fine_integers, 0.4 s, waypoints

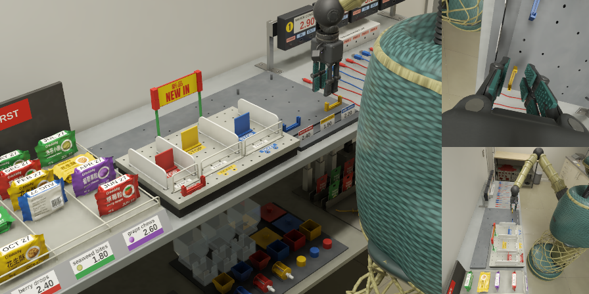R 558 -275 62, 0 2 -100, 100 -4 0, 32. Camera -570 1155 975, 64 -57 -52, -68 -73 -4
55797,-27547,6187,-22554,-21677,-127,3193

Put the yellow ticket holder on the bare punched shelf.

56125,-31317,2503,-22628,-21740,17,3194
